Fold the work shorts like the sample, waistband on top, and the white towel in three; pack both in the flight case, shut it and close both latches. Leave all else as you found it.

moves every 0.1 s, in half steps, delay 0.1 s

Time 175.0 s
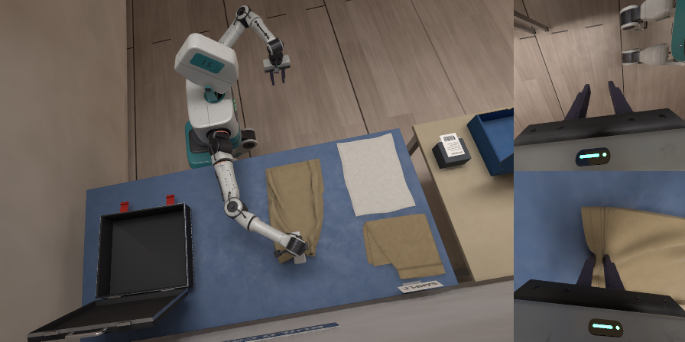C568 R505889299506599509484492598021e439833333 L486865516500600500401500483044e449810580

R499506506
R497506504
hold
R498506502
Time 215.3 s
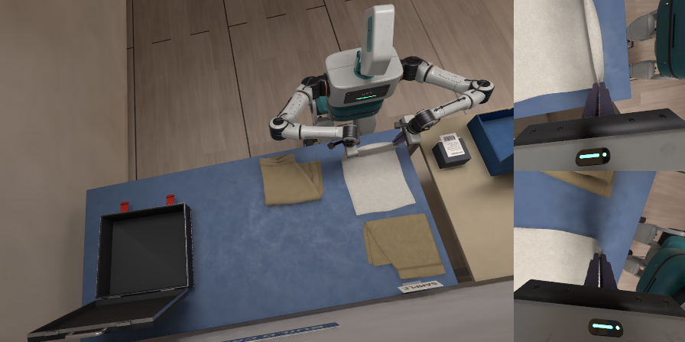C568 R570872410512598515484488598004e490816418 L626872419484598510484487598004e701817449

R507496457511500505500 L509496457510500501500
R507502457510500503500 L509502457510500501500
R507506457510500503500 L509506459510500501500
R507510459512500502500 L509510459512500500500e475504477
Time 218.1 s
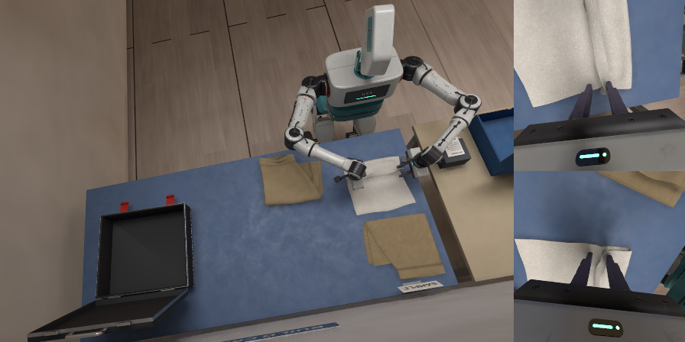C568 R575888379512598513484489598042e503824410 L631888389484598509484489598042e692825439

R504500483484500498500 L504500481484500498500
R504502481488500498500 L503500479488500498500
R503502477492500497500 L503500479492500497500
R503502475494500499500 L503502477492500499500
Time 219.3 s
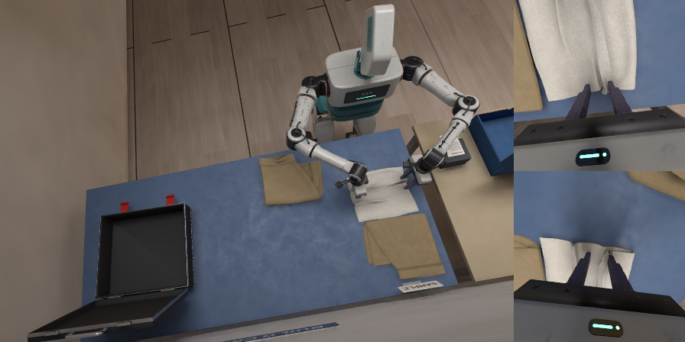C568 R577887364514599500484503599042e507824409 L634887373486599495483503599042e688825437

R506478467 L506480469e478486489
R508476465 L506476467e474482487
R506480465 L506478465
R507486463 L507486463
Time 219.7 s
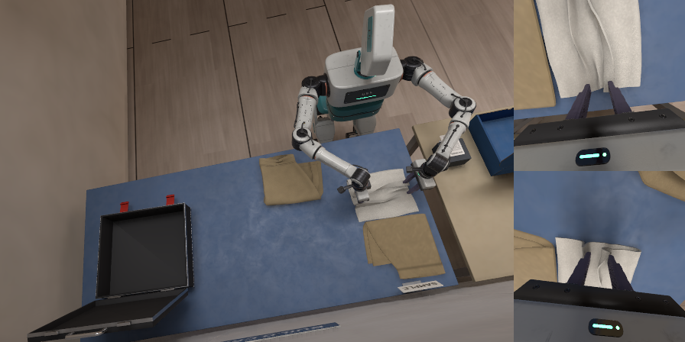C568 R579882355515599499484503599042e514822408 L635882365486599495483503599042e682823434

R507492461500500502500 L507492461500500500500
R509496459502500502500 L507496457502500500500
R507498459 L507498459
R505500475 L505498475
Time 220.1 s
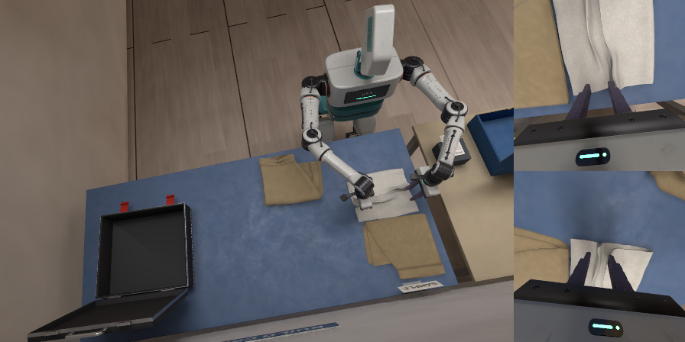C568 R580881347514599501484501599042e526823407 L637881356486599497484501599042e672823429

hold
R500498500 L500500498
L500500498500500500500
hold
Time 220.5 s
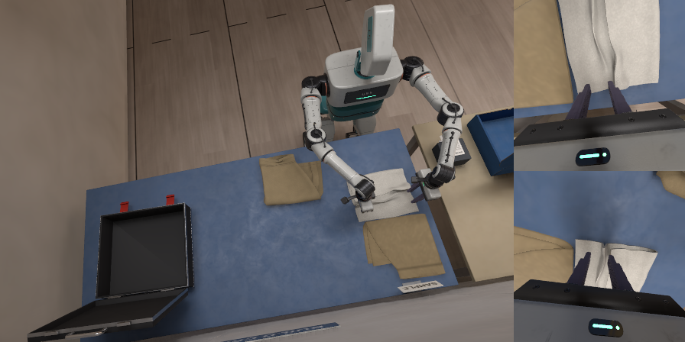C568 R580881346514599501484502599042e527823407 L637881356486599496484501599042e670823429

hold
R499496510 L497496510
R497492523502500500500 L495492523
R496490533 L492490533
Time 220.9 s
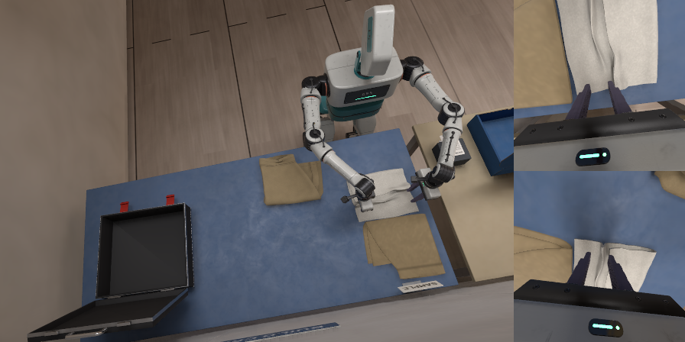C568 R580880349514599501484502599042e524822407 L636880358486599496484502599042e673823430

R497490541 L489492540502500500500
R496494547502500500500 L487494544e530490514
R496496549 L488496546504500501500e531488518
R496502549 L488502548
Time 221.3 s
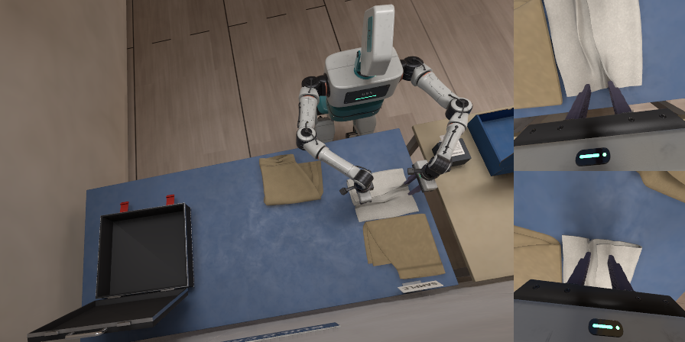C568 R579879359514599501484501599042e514821408 L634879368487599497483500599042e681821434

R498506551 L484506548
R498514551 L482514547
R500522544e476500505 L483522544
R498530534 L490528533
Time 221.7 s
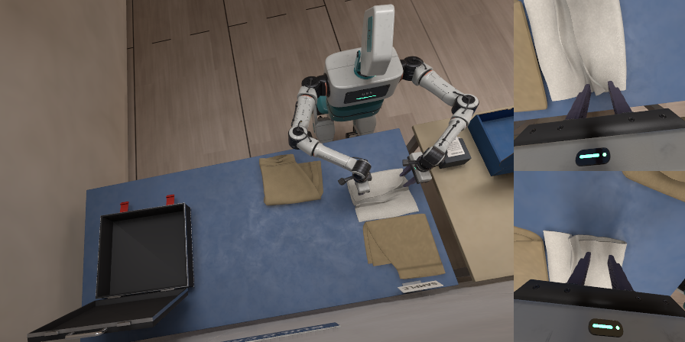C568 R579882369514599501484501599042e507821410 L630882378486599498483500599042e687822437

R499530522 L495530521
R498530512 L498530512
R499526506 L499526506
R500514502502500500500 L500516502
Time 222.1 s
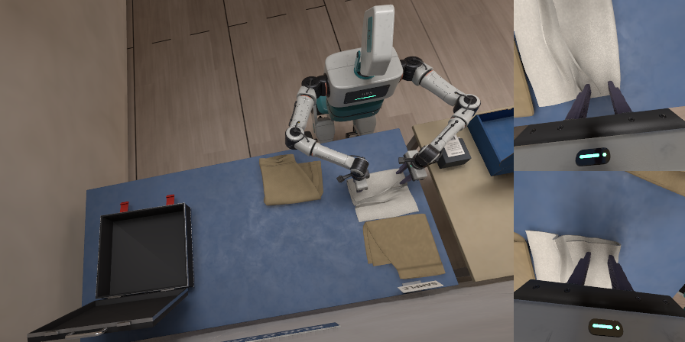C568 R579888373514599501484501599042e505823410 L629887381486599497484500599042e690825438

R500506500
hold
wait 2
R499504504 L501506506
R497502510 L500504512
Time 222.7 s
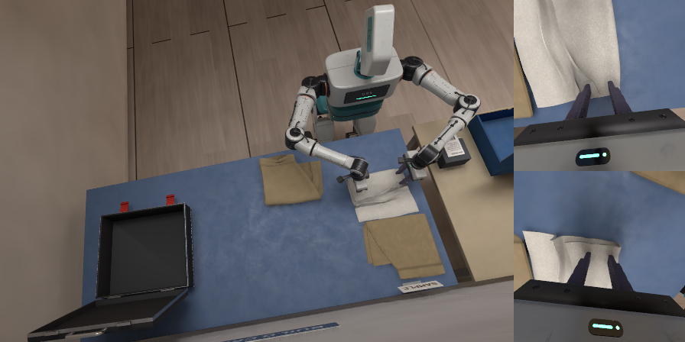C568 R579888373514599502484500599042e504823410 L629888382486599497484500599042e690825438

R496502517 L498504516
R496502519 L497504521
R497502523 L497504523
R495502525 L497504525
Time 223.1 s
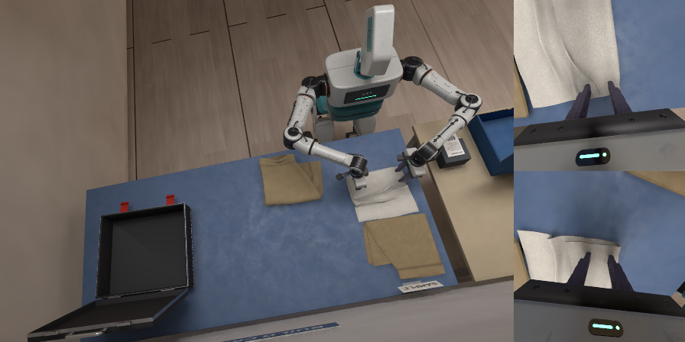C568 R578888378514599502484500599042e502823411 L629888386486599497483500599042e692825440

R495502525 L495504527e509492509
R495502527 L495504527
R495502527 L496504529
R495502525 L496504529
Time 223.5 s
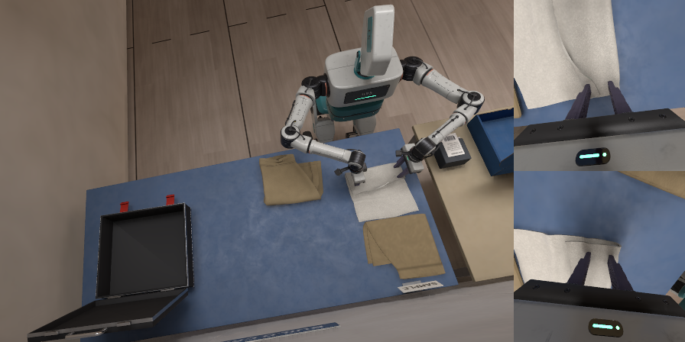C568 R577888383514599502484500599042e499823412 L628888391486599497483501599042e694823442

R495502525 L495504527
R495502527 L495504527
R495502527 L496504529
R495502527 L496504529
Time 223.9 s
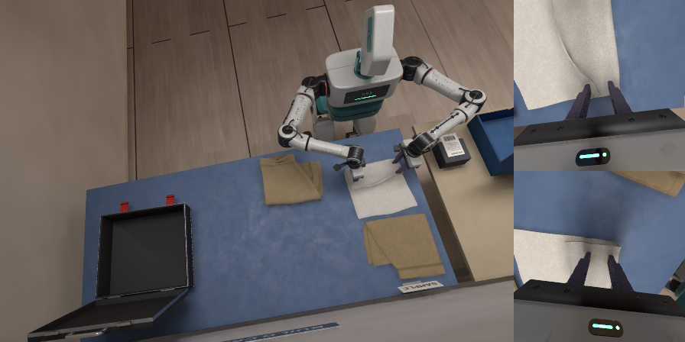C568 R576888388514599502484500599042e496823413 L627888397486599497483501599042e696823444

R495502525 L497504525
R497502521 L497504521
R496502517 L496504519
R498500512 L498504514
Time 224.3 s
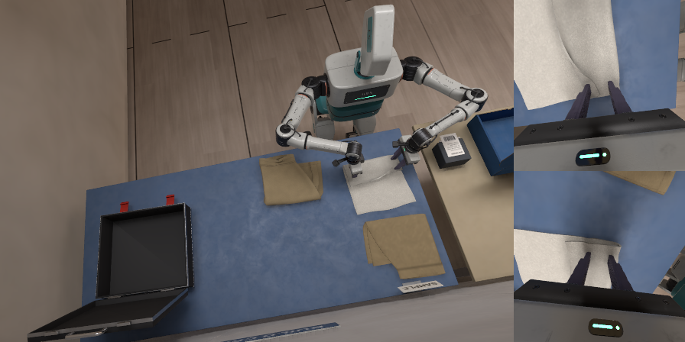C568 R575888393514599502484500599042e494823414 L626888401486599497483500599042e698823445

R499494506 L499496510
R500484502 L500486504
R501470492 L501472492
R505460479e516476498 L503460477
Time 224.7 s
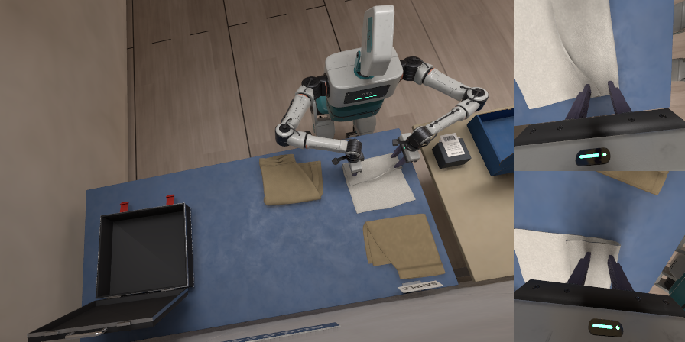C568 R575884393514599502484500599042e494821414 L626884402486599498483500599042e698822445

R509462459 L507462459
R511470440 L511470440
R511482428 L513482430e469488478
R513492426 L513492426
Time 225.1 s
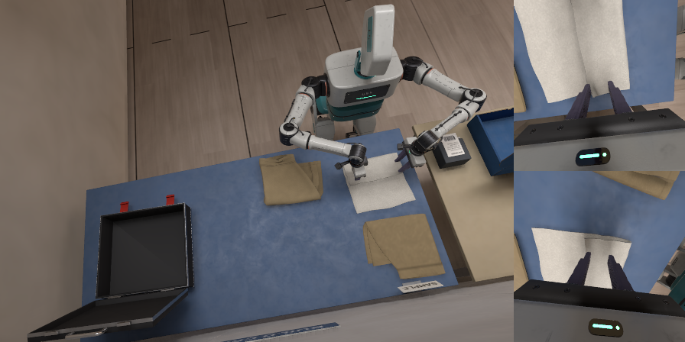C568 R577878381514599503484499599042e501818412 L628878390486599499484499599042e692819441

R513500428 L513500428
R514504434 L514506434
R511506444 L511506442
R508506455 L508506455
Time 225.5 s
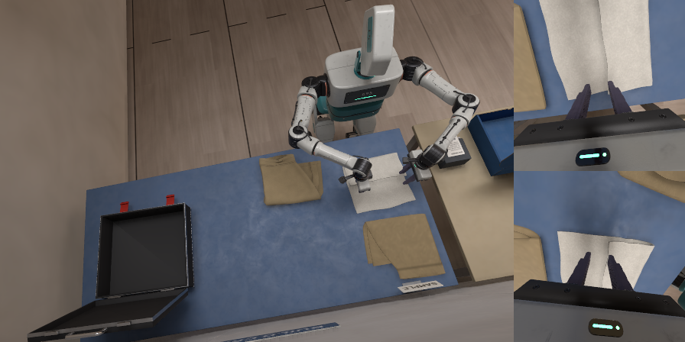C568 R580878367514599503483499599042e511820409 L631878375486599499484499599042e684821436

R505504473 L505504475
R501502492 L501502492
hold
hold
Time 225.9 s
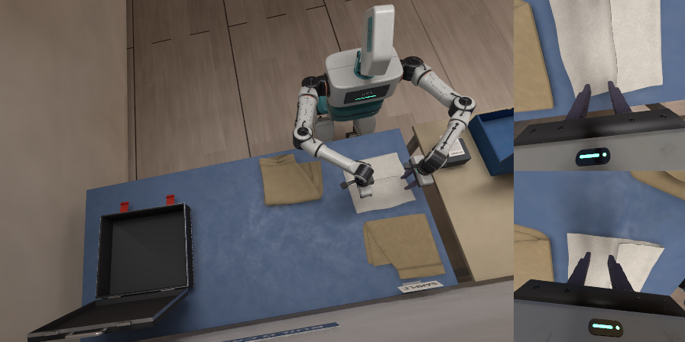C568 R580878363514599503484500599042e513820408 L631878372486599498484499599042e682821434

R501500490500500500494 L505500491498500500494
R501502480 L508500483
R502504471 L509504475500500500500
R501506464 L510506470
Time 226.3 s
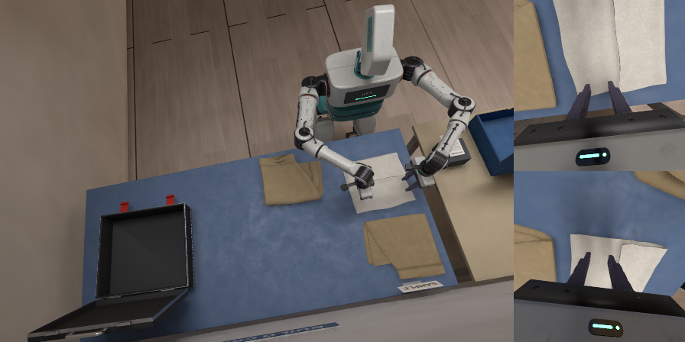C568 R581879358514599503483499599036e516821408 L633879367486599498484500599036e681822433

R503508463 L510510470
R502510466 L513512472
R500512468 L511514474
R500516472 L509514477
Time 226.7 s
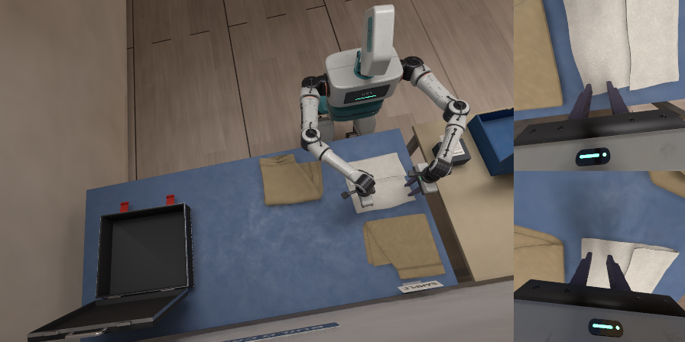C568 R581881351514599503483499599036e523823407 L635882361486599498484500599036e676824431

R501518476 L508516481
R499518480 L506520485
R500522484 L504524487e489502493
R500526486 L505524489e494504497
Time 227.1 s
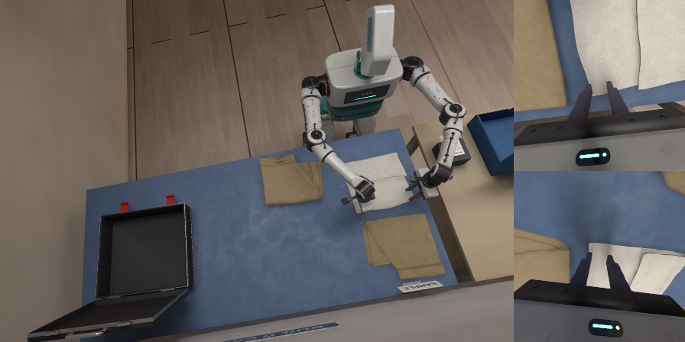C568 R581885347514599503483499599036e528825406 L636886358486599498484499599036e673825429

R501524490 L503522492
R501520494 L501518496
R500512498 L502510500
hold
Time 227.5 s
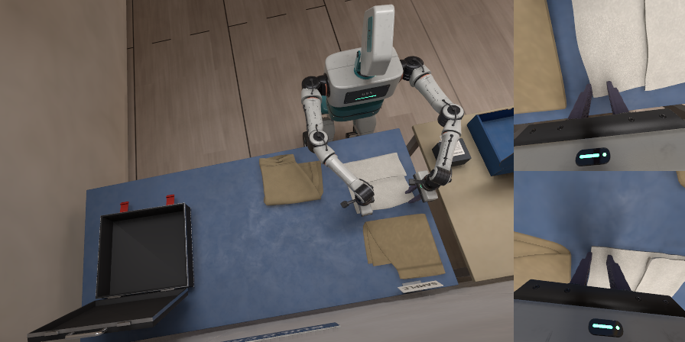C568 R581889346514599503483500599036e530827406 L637889357486599498484500599036e673827429

hold
hold
R498504500500500502494 L500504502500500500494
R498504502500500502490 L500504504500500500490
R499504504 L500504504
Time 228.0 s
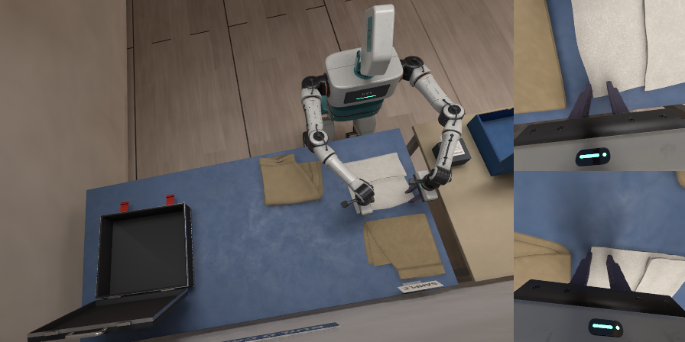C568 R581889346514599502483500599036e529827406 L637889358486599497484500599036e673827429

R499504506500500500490 L499504504502500500490
R499504506500500500492 L499504506
R499504506500500500490 L499504506500500500490
R499504504 L501504506500500500490
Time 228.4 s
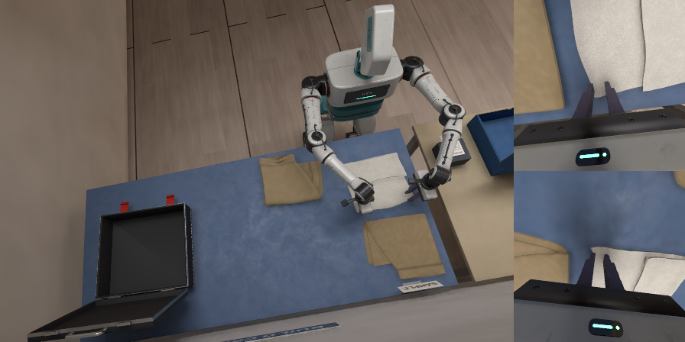C568 R581889347514599502483500599017e527827406 L637889359486599497484500599017e674827430

R499504504500500500495 L501506506502500500490
R499504506 L499506506
R497506506502500500493 L499506506500500500494
R497506506502500500494 L499504508500500500494
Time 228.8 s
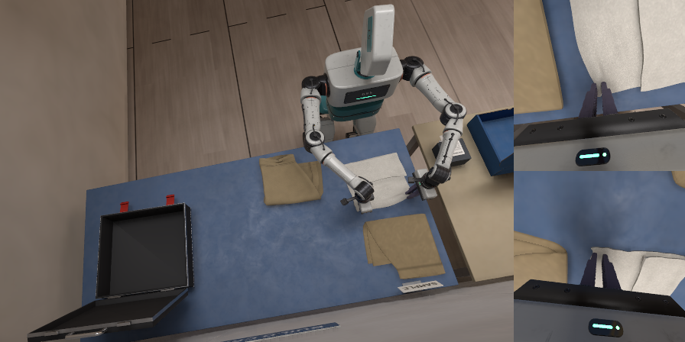C568 R581889348514599502483500599003e525827406 L636889360486599497484501599004e676827430

R497506506500500500495 L501508508
hold
hold
L500508504502500500490
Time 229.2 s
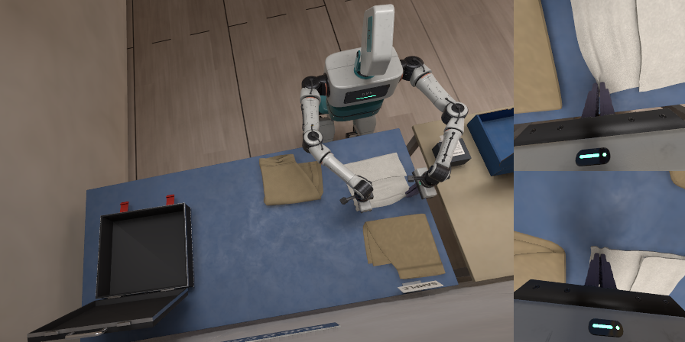C568 R581889349514599502483501599003e524827406 L636889360486599497484501599004e677827431

hold
hold
hold
hold
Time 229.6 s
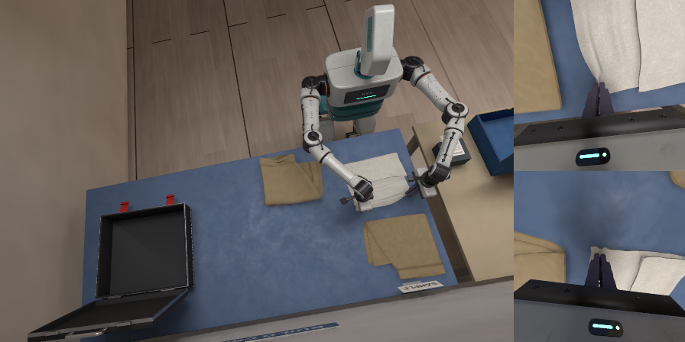C568 R580889349514599502483501599000e524827406 L636889361486599497484501599004e677827431

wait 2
R498498500
R498490500502500502540
R502486500504500501540
R506486501508500501540
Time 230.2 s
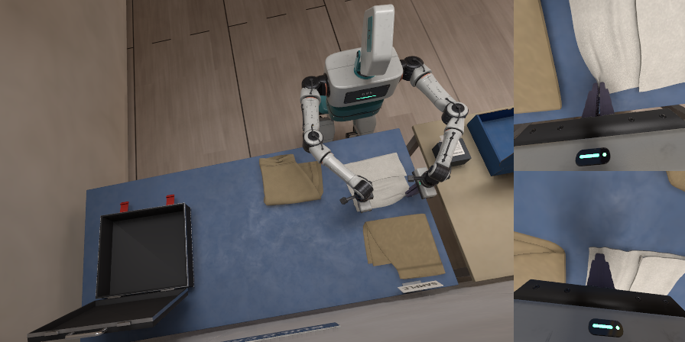C568 R580888349513599503483499599000e526826406 L636889361486599497484501599004e677827431

R504492501508502501540
R502498502504500501500
R500502500
R500506500
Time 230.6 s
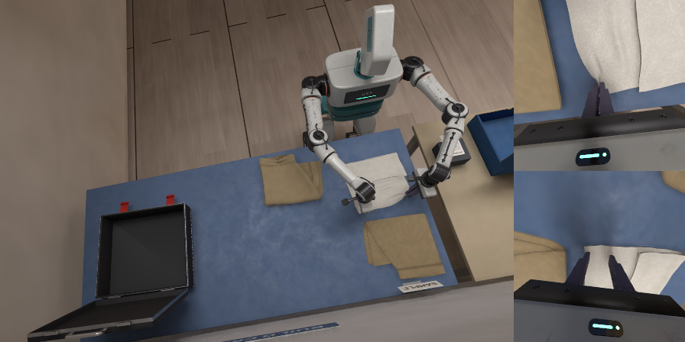C568 R581886349513599507483495598046e530826406 L636889361486599497484501599004e677827431

R500512498
R500516498
R500516500
R500514500
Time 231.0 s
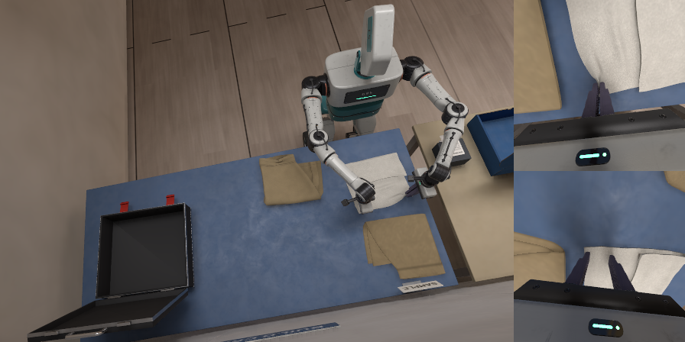C568 R581889349513599507483495598046e529827406 L636889361486599497484501599004e677827431

R500510500
hold
hold
R500508500496500499500
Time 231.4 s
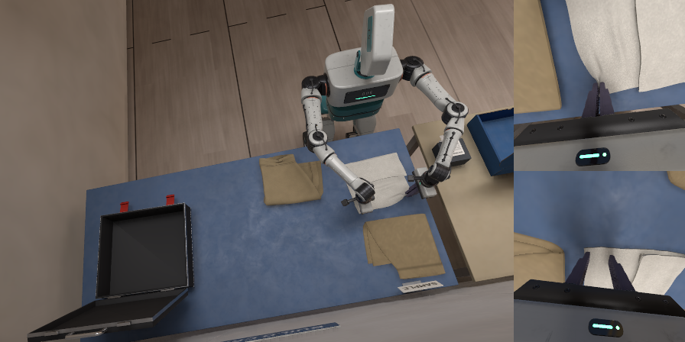C568 R581889349513599506483496599046e529827406 L636889361486599497484501599004e677827431

R500508500492500497494
R500506502494500499500
R500506504498500500490
R499506504
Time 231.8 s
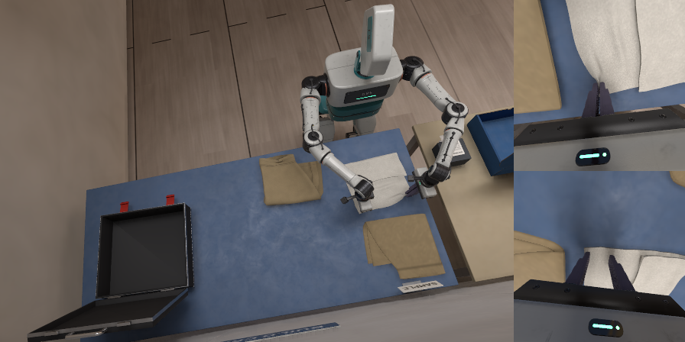C568 R581889350514599501483501599036e524827406 L636889361486599497484500599004e677827431

R498506502502502500495
R499506504
R499506506500500500495
hold
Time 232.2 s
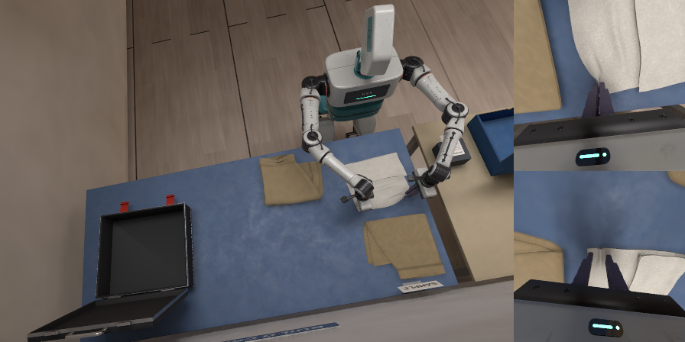C568 R581889351514599501484501599026e522826406 L636889361486599497484500599004e677827431

R499506504502500500495
R499506504
R499506504500500500495
R499506506
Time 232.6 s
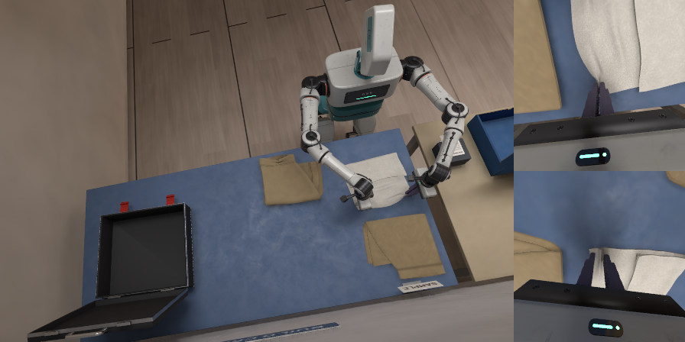C568 R581889351514599501484501599017e521826406 L636889361486599497484500599004e677827431

R499506504502500500495
R499506504
R499506504500500500494
R499506506500500502494
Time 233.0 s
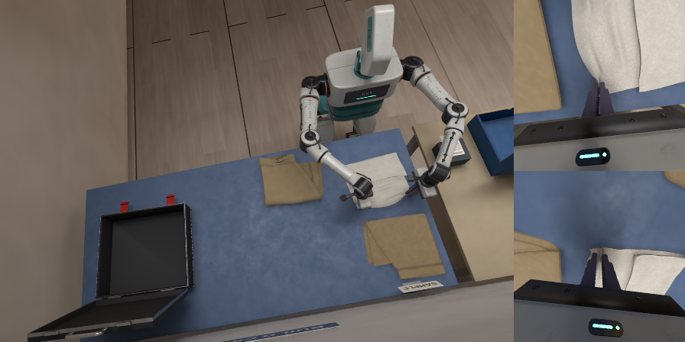C568 R581889352514599501484501599006e520826406 L636889361486599497484500599004e677827431

R499506506
hold
R498506502
R498506502502500500490
